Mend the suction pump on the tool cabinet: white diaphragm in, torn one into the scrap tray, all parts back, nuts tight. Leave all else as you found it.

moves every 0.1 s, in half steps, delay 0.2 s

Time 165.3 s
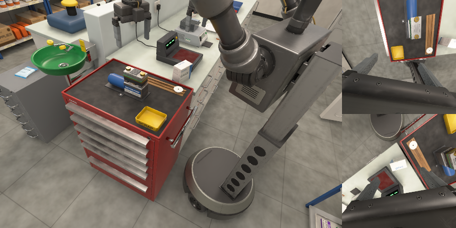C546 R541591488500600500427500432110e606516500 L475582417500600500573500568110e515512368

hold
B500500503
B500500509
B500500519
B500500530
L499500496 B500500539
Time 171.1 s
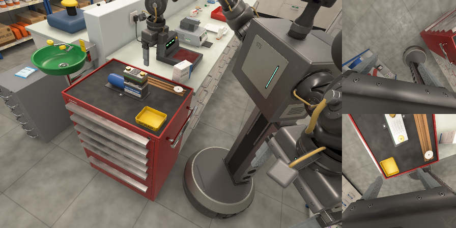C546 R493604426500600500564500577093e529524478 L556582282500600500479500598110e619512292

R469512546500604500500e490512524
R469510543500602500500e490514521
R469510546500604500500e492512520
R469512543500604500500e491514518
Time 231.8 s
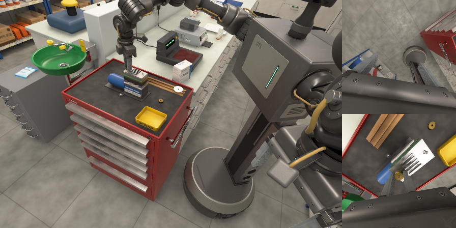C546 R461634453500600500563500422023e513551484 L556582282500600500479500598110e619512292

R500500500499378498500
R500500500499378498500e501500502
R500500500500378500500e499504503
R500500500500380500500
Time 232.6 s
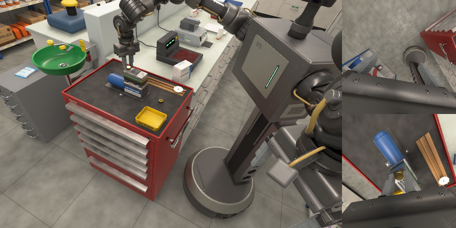C546 R461634453500600500565500576023e514549484 L556582282500600500479500598110e619512292

R500500500500380500500
R500500500500378500500e500500500
R500500500500378500500e498504501
R500500500500378500500e498504501
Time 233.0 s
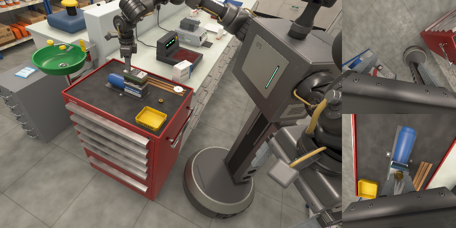C546 R461634453500600500473500596023e514549484 L556582282500600500479500598110e619512292

R500500500500378500500e500500500
R500500500500380500500e501496497
R500500500500378500500e500498500
R500502500500378500500e498502501
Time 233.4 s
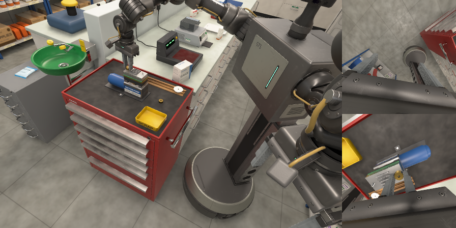C546 R461634453500600500414500551023e514549484 L556582282500600500479500598110e619512292

R500500500500388500500
R500498500500428500500
R500496500500470500500
hold
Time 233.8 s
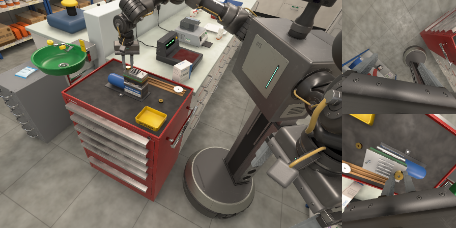C546 R461634453500600500405500469023e514549484 L556582282500600500479500598110e619512292

hold
R500498500
hold
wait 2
R500490500
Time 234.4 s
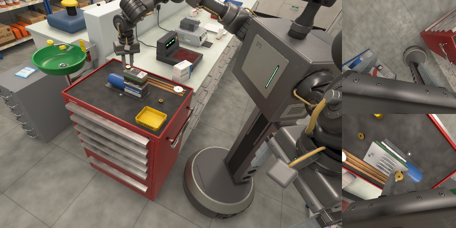C546 R461633453500600500410500457023e515547483 L556582282500600500479500598110e619512292

R500480500
R501468502
R499464506500504500500
R496470519500510500500
R492484535500516500500
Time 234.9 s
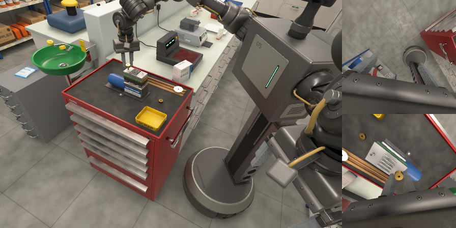C546 R461630453500600500410500457023e515545483 L556582282500600500479500598110e619512292

R487506551500524500500
R483528560499528498500
R482546566500532500500
R482558566500536500500
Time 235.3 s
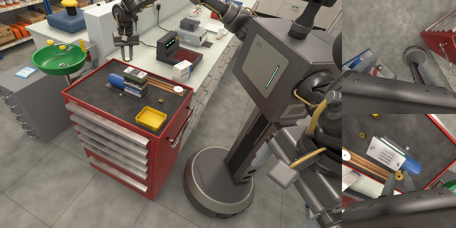C546 R459627461500600500405500470023e515546488 L557582282500600500479500598110e619512292

R484570565500540500500
R485580562500542500500e485568537
R486588554501542502500e484578533
R489592544501542502500
